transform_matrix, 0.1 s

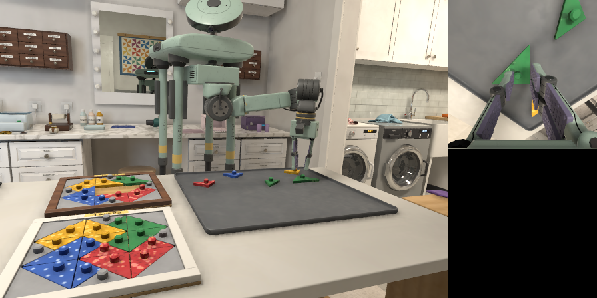R 647 105 64, 0 0 -100, -82 -58 0, 26. Base. Camera 1373 -589 293, -86 47 -19, 47 88 4
matrix: 0.576 -0.817 -0.003 0.647 -0.817 -0.576 -0.004 0.105 0.002 0.004 -1.000 0.064; gripper: 0.026
base: 0.000 0.000 0.000

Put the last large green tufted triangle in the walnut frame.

matrix: 0.569 -0.822 0.002 0.648 -0.822 -0.569 0.003 0.117 -0.001 -0.004 -1.000 0.057
